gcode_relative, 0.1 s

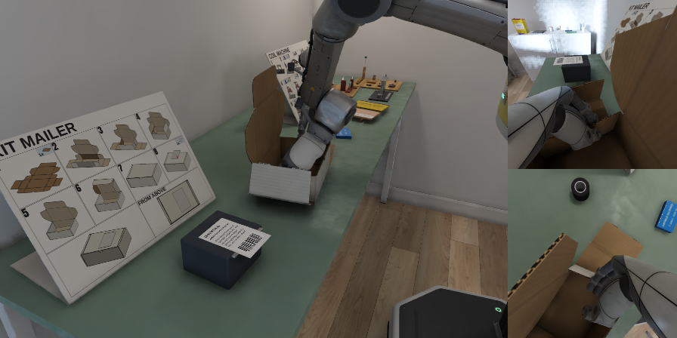R 620 -46 882, 6 83 -56, 0 -56 -83, 28, tips 15 29 134, 24 72 135, 7 73 136, -11 73 131. L 632 166 830, 51 -15 -85, -7 -99 13, 0, tips 17 -41 134, 25 -56 136, 7 -56 135, -12 -53 132. Base. Camera 405 978 1282, 30 -84 -45, -94 -33 0

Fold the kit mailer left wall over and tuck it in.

T1 G91 G1 X0.6 Y1.2 Z-4.8 A0.0 B0.0 C0.0 S27.7
T2 G91 G1 X0.0 Y0.0 Z0.0 A0.0 B0.0 C0.0 S0.4
